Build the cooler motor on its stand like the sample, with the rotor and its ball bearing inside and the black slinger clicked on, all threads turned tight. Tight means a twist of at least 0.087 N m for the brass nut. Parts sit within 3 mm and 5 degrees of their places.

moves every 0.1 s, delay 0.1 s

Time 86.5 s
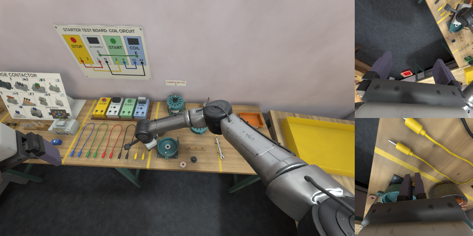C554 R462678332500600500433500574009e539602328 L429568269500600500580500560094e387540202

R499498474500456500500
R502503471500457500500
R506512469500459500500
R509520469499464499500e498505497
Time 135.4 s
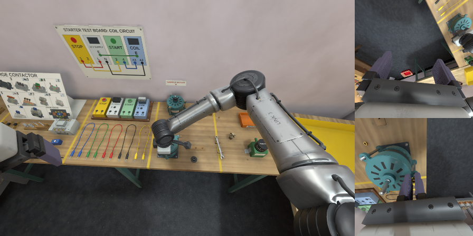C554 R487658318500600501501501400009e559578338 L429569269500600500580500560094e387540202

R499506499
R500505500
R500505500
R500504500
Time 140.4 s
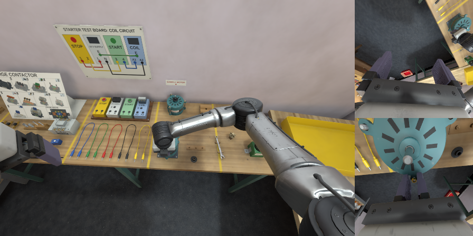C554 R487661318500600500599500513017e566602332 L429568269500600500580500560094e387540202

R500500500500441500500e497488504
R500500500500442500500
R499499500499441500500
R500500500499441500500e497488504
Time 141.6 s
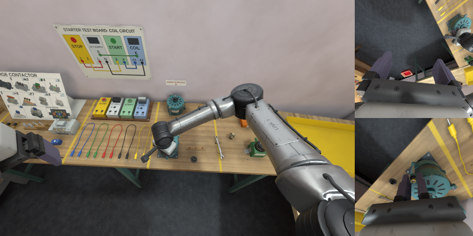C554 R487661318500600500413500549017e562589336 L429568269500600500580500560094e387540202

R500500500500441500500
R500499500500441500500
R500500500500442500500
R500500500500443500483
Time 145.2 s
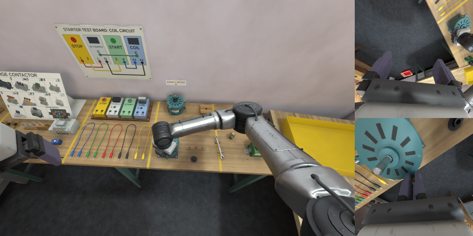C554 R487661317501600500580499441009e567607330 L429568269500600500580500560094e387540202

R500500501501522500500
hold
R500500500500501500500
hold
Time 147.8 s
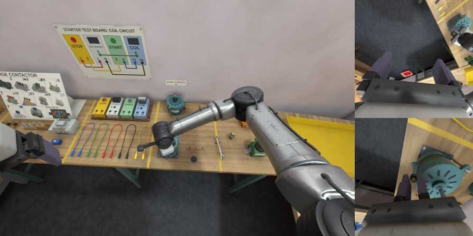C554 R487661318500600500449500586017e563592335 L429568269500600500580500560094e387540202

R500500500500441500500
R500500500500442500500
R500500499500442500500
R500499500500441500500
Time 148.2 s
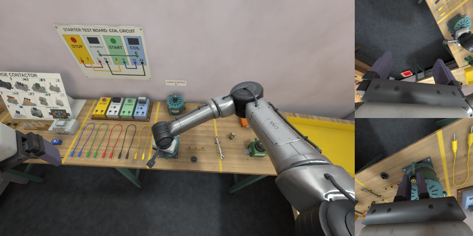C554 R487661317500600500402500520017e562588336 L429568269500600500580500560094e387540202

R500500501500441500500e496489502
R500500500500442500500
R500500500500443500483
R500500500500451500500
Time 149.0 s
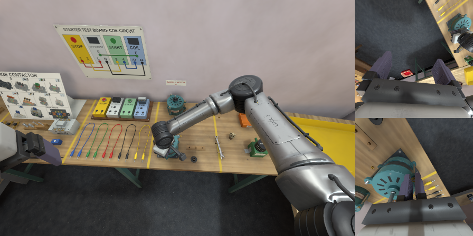C554 R487661318500600500454500411009e559583337 L429568269500600500580500560094e387540202

hold
R500500500500524500500e501500500
R500500500500547500500
R500500500500558500500
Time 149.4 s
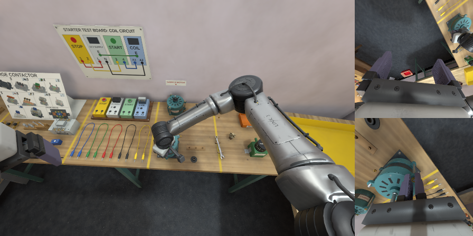C554 R487661318500600500437500423009e559583337 L429568269500600500580500560094e387540202

R500500499500558500500
R500500499500558500500e503507499
R499500499500559500500
R499500499500559500500
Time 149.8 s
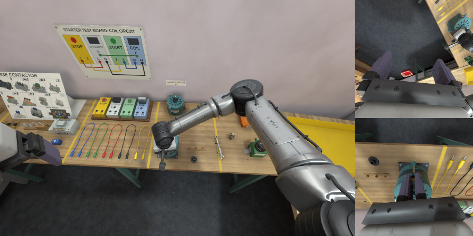C554 R487661318500600500400500494009e561586336 L429568269500600500580500560094e387540202

R499500499500559500500
R499500499500558501500
R499500499500558501500e503508498
R498500499500559500500
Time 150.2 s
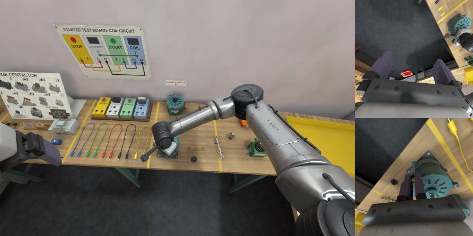C554 R487661318500600500428500570009e563590336 L429568269500600500580500560094e387540202

R498500500500559500500
R498500500500558501500
R498500500500558501500e503508498
R498500500500558501500
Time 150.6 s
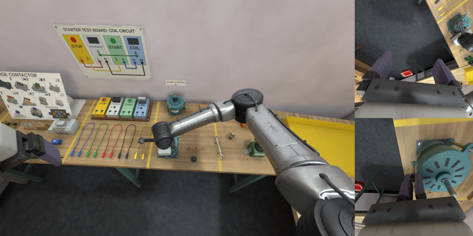C554 R487661318501600500503500600009e564594335 L429568269500600500580500560094e387540202

R498500500500559500500
R498500500500559500500
R498500501500559500500
R498500501501559501500e503511496
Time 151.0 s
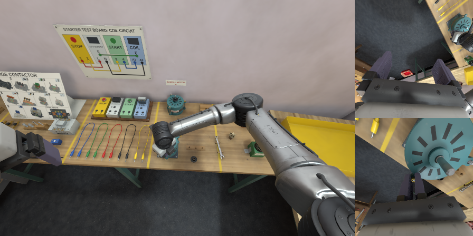C554 R487661317501600500569500573009e565598333 L429568269500600500580500560094e387540202

R498500501501559500500
R499500501500559500500
R499500501500559500500e502510496
R499500501500559500500
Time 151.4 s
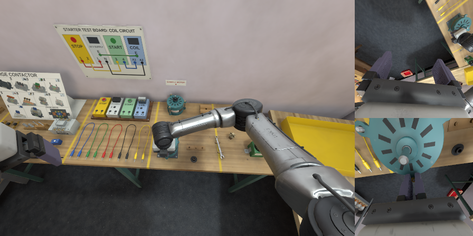C554 R487661317501600500599499488009e566604332 L429568269500600500580500560094e387540202

R499500501501557500510
R499500501501549500508
R499500501500538500500e502507497
R500500501500522500500
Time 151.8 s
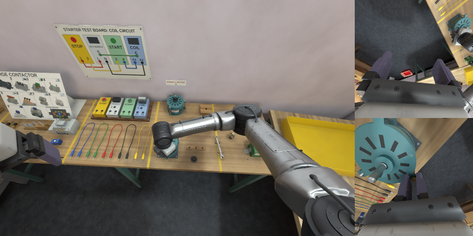C554 R487661317500600500569500428014e567608330 L429568269500600500580500560094e387540202

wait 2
R500500499500500500500
hold
R500500500
hold
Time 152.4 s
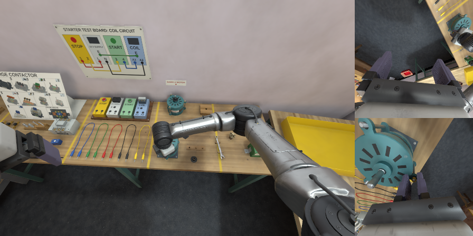C554 R487661318500600500554500416017e567609329 L429568269500600500580500560094e387540202

hold
R500500500500477500500
R500500500500454500500
R500500500500442500500e498486506
R500500500500442500500
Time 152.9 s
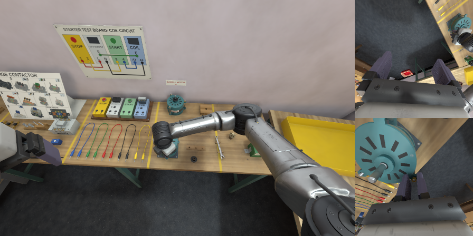C554 R487661318501600500577500436017e567607330 L429568269500600500580500560094e387540202

R500500500500442500500
R500500500500441500500
R500500500500441500500e498487505
R500500500499441500500
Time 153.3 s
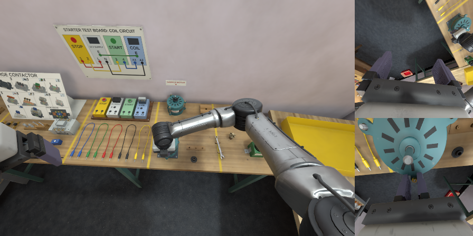C554 R486661318500600501599500513017e566603332 L429568269500600500580500560094e387540202

R500499500499442500500
R500500500500442500500e497489504
R500500500500441500500
R500500500500441500500
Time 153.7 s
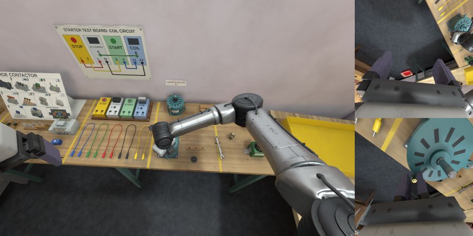C554 R487661318500600500557500582017e565598334 L429568269500600500580500560094e387540202

R500500500500441500500e496489503
R500500500500442500500
R500500500500441500500
R500500500500441500500e497489503
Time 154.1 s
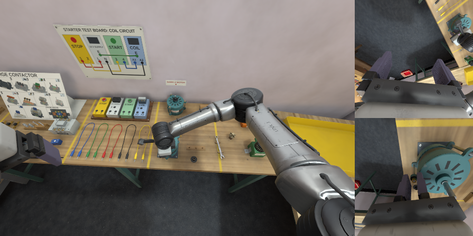C554 R487661318500600500478500597017e563593335 L429568269500600500580500560094e387540202

R500500500500442500500
R500499501500442500500
R500500500500441500500
R500500500500441500500e496489502
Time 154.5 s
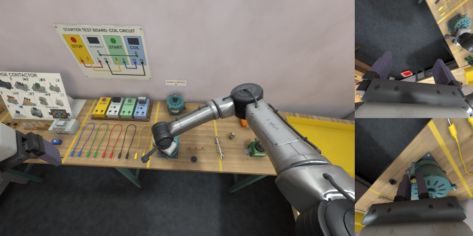C554 R487661318500600500413500549017e562589336 L429568269500600500580500560094e387540202

R500500499500441500500
R499499500500442500500
R500500500500442500500
R500500500500443500483e497489502
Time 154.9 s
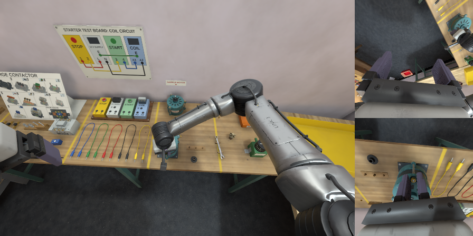C554 R487661318500600500405500469017e560586337 L429568269500600500580500560094e387540202

R500500500500451500500
R500500500500461500500
R501500500500477500500
hold
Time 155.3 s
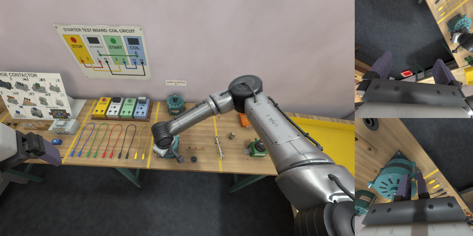C554 R486661318500600500448500415017e559582337 L429568269500600500580500560094e387540202

hold
hold
hold
hold
R500500500499523500500
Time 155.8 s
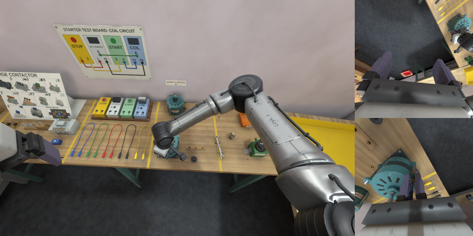C554 R487661318500600500454500411010e559582337 L429568269500600500580500560094e387540202

R500500500499546500500
R500500500500558500500e503507499
R499500500500558500500
R499500500500558500500
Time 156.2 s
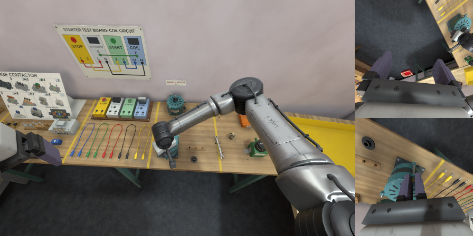C554 R487661318500600500411500454010e560584337 L429568269500600500580500560094e387540202

R499500500500559500500
R499500500500559500500e504507499
R499500500500559500500
R499500500500558500500
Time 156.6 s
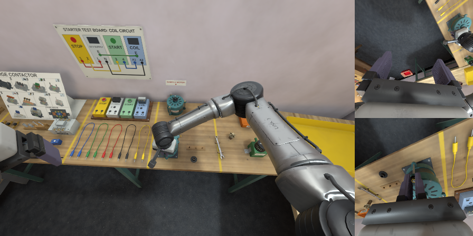C554 R487661318500600500406500535010e562588336 L429568269500600500580500560094e387540202

R499500500500559500500
R499500500500559500500
R499500500500559500500e503508498
R499500500500558500500
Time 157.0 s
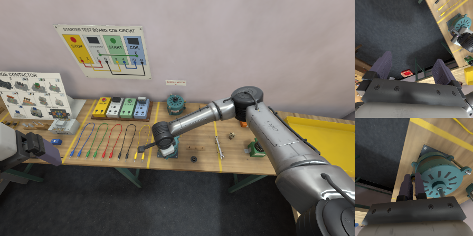C554 R487661318500600500463500593010e563592335 L429568269500600500580500560094e387540202

R499500500500558500500
R499500500500558500500
R499500500500559500500e503509497
R499500500500559500500
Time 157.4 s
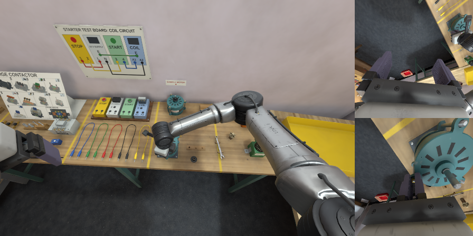C554 R487661318500600500533500594009e564597334 L429568269500600500580500560094e387540202

R499500500500559500500
R499500500500559500500
R499500500500559500500e502509497
R499500500501558500500
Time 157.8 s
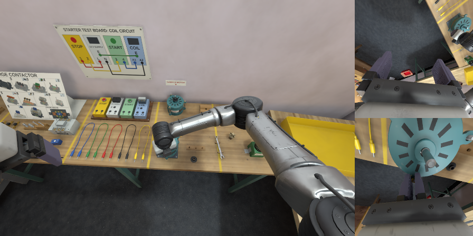C554 R487662318500600500592500538009e566601332 L429569269500600500580500560094e387540202

R499500500500558500500
R499500500500558500500
R499500500500557500510e502511495
R499500500500550500508
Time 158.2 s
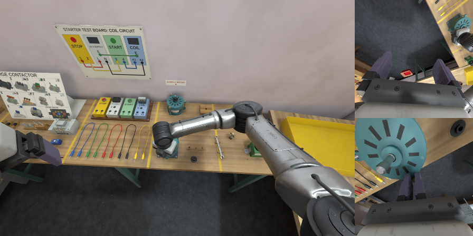C554 R487661318500600500586499449009e567606331 L429568269500600500580500560094e387540202

R499500500500539500500
R499500500500522500500
R499500500500508500500
hold
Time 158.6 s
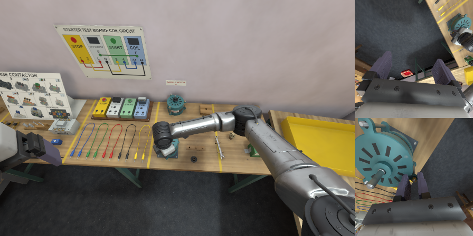C554 R487662318500600500554499416017e567609329 L429568269500600500580500560094e387540202

hold
hold
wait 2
R500500500500477500500
R500500500500454500500e498488506
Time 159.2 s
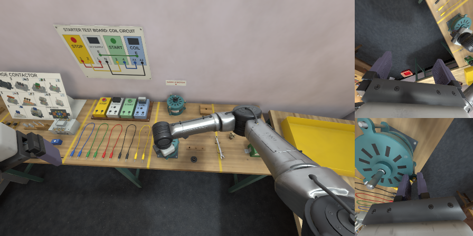C554 R487662318500600500556499417017e567609329 L429568269500600500580500560094e387540202

R500499500500443500500
R500499501500442501500
R500500500500441500500
R500501500500441500500e497487505
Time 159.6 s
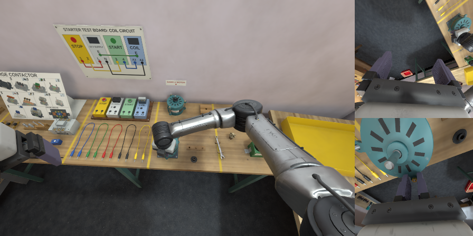C554 R487661318500600500598500482017e566604331 L429568269500600500580500560094e387540202

R500500500500442500500
R500499501500442500500
R501500500500441500500
R500500499500441500500e497488504
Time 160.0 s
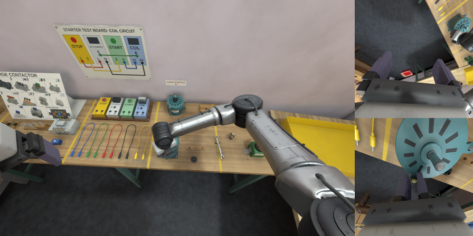C554 R487661318500600500580500561017e565600333 L429568269500600500580500560094e387540202

R500500500500441500500
R499499500500441500500
R500500500500442500500e496489503
R500500500500442500500
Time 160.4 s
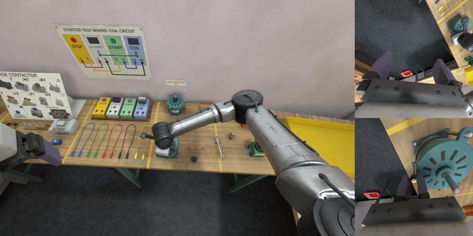C554 R486661318500600500508500600017e564596334 L429568269500600500580500560094e387540202

R500500500500442500500
R500500500500441500500
R500500500500441500500e496488503
R500500500500441500500
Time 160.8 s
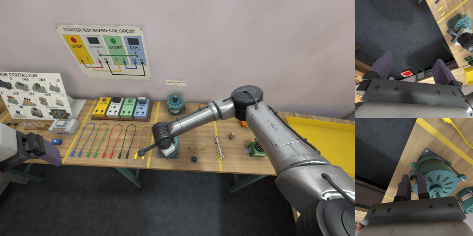C554 R486662318500600500440500580017e563592335 L429568269500600500580500560094e387540202

R500500500500442500500
R500500500500442500500
R500500500500441500500e495489502
R500500500500441500500
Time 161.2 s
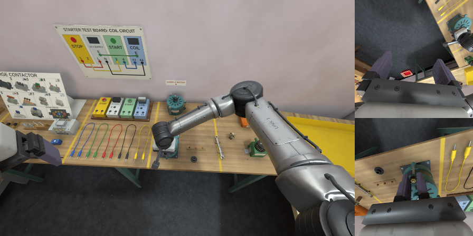C554 R486661318500600500400500500017e561588336 L429568269500600500580500560094e387540202

R500499500500441500500
R500500500500443500483
R500500500500451500500
R500500500500462500500e497492501
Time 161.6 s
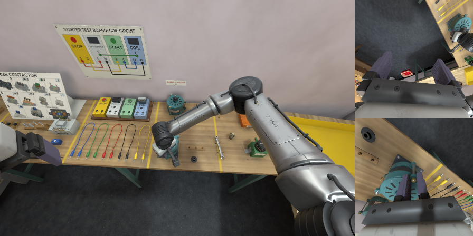C554 R487661318500600500426500433017e559584337 L429568269500600500580500560094e387540202

R500500500500478500500
R500500499500491500500
hold
hold
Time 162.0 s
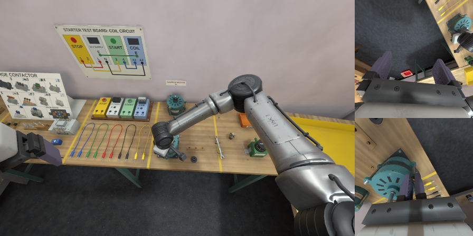C554 R487662318500600500454500411009e558582337 L429569269500600500580500560094e387540202

R500500500500524500500
R500500500500547500500
R500500499500558500500
R500500499500558500500e504508499
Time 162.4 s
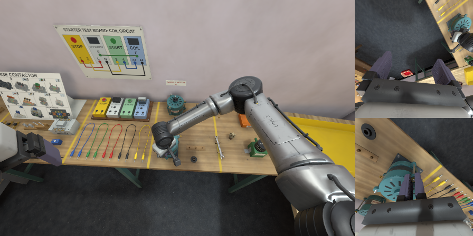C554 R487662318500600500422500437009e559584337 L429568269500600500580500560094e387540202

R500500499500558500500
R499500499500558500500
R499500499500559500500e504507499
R499500499500559501500
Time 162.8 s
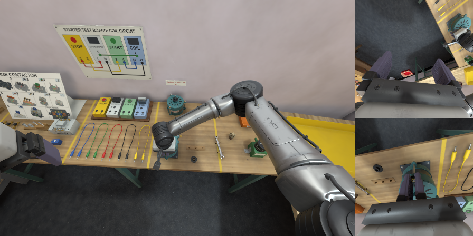C554 R487661318500600501401500515009e561587336 L429568269500600500580500560094e387540202

R499500499500558501500
R499500499499558500500
R498500499499559500500e503509498
R498500499500559500500
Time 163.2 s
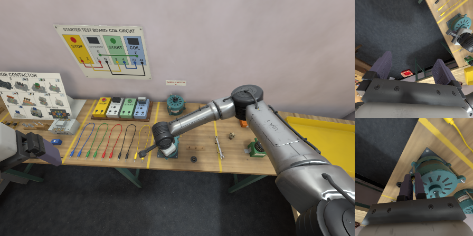C554 R487661318500600500444500583009e563591335 L429568269500600500580500560094e387540202

R498500500500558500500
R498500500500559501500
R498500500500559501500e503509497
R498500500500559501500
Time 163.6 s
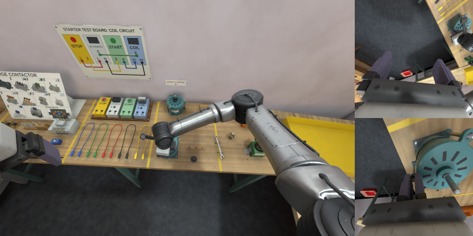C554 R487661318501600500514500599009e564595334 L429568269500600500580500560094e387540202

R498500501500558500500
R498500501500558500500
R498500501501559500500e502510497
R498500501501559500500
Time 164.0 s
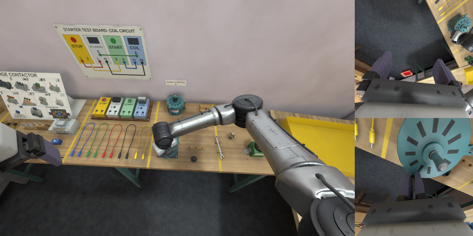C554 R487662317501600500582500557009e565600333 L429569269500600500580500560094e387540202

R499500501501559500500
R499500501500559500500
R499500501500558500500e503510496
R499500501500557500510
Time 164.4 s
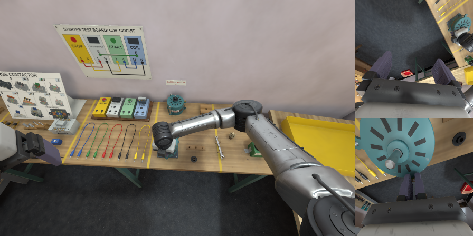C554 R487661317501600500594499467009e566605331 L429568269500600500580500560094e387540202

R499500501501549500508
R499500501501539500500
R500500501500522500500
R500500500500509500500
